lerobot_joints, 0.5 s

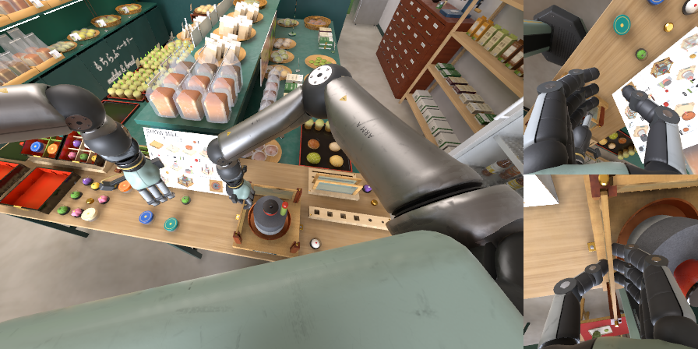R joints 93 -1 -123 92 -63 5 -68, 438 1 140, -5 -11 -99, -34 -93 12, 0, tips 0 -10 144, 23 8 146, 0 8 146, -23 8 146. L joints 116 49 -122 122 -72 9 0, 447 252 307, -1 -1 -100, 94 34 -1, 31, tips 0 25 145, 23 -24 146, 0 -24 146, -23 -23 146. Torso joints 931. Base. Camera 126 -11 805, 54 -11 -83, -19 -98 0
{"right_j1.pos": 92.6, "right_j2.pos": -1.1, "right_j3.pos": -123.3, "right_j4.pos": 91.6, "right_j5.pos": -62.6, "right_j6.pos": 4.7, "right_j7.pos": -67.6, "right_grip.pos": 0, "right_thumb_x.pos": 0.0, "right_thumb_y.pos": -9.6, "right_thumb_z.pos": 144.1, "right_index_x.pos": 23.0, "right_index_y.pos": 7.8, "right_index_z.pos": 146.1, "right_middle_x.pos": 0.0, "right_middle_y.pos": 7.7, "right_middle_z.pos": 146.4, "right_ring_x.pos": -23.0, "right_ring_y.pos": 7.8, "right_ring_z.pos": 146.3, "left_j1.pos": 116.4, "left_j2.pos": 49.3, "left_j3.pos": -121.6, "left_j4.pos": 122.2, "left_j5.pos": -71.7, "left_j6.pos": 8.9, "left_j7.pos": -0.3, "left_grip.pos": 25, "left_thumb_x.pos": 0.0, "left_thumb_y.pos": 25.0, "left_thumb_z.pos": 144.9, "left_index_x.pos": 23.0, "left_index_y.pos": -23.6, "left_index_z.pos": 146.4, "left_middle_x.pos": 0.0, "left_middle_y.pos": -23.8, "left_middle_z.pos": 146.4, "left_ring_x.pos": -23.0, "left_ring_y.pos": -23.4, "left_ring_z.pos": 146.3, "t1.pos": 931.1, "forward.pos": 0.0, "left.pos": 0.0, "turn_left.pos": 0.0}

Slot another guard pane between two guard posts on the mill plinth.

{"right_j1.pos": 92.1, "right_j2.pos": -1.2, "right_j3.pos": -123.6, "right_j4.pos": 91.1, "right_j5.pos": -62.2, "right_j6.pos": 4.3, "right_j7.pos": -67.8, "right_grip.pos": 3, "right_thumb_x.pos": 0.0, "right_thumb_y.pos": -11.8, "right_thumb_z.pos": 144.3, "right_index_x.pos": 23.0, "right_index_y.pos": 8.8, "right_index_z.pos": 146.1, "right_middle_x.pos": 0.0, "right_middle_y.pos": 8.6, "right_middle_z.pos": 146.2, "right_ring_x.pos": -23.0, "right_ring_y.pos": 10.4, "right_ring_z.pos": 146.5, "left_j1.pos": 116.4, "left_j2.pos": 49.3, "left_j3.pos": -121.6, "left_j4.pos": 122.1, "left_j5.pos": -71.6, "left_j6.pos": 8.9, "left_j7.pos": -0.4, "left_grip.pos": 25, "left_thumb_x.pos": 0.0, "left_thumb_y.pos": 25.2, "left_thumb_z.pos": 144.9, "left_index_x.pos": 23.0, "left_index_y.pos": -23.7, "left_index_z.pos": 146.3, "left_middle_x.pos": 0.0, "left_middle_y.pos": -23.9, "left_middle_z.pos": 146.3, "left_ring_x.pos": -23.0, "left_ring_y.pos": -22.8, "left_ring_z.pos": 146.6, "t1.pos": 931.1, "forward.pos": 0.0, "left.pos": 0.0, "turn_left.pos": 0.0}
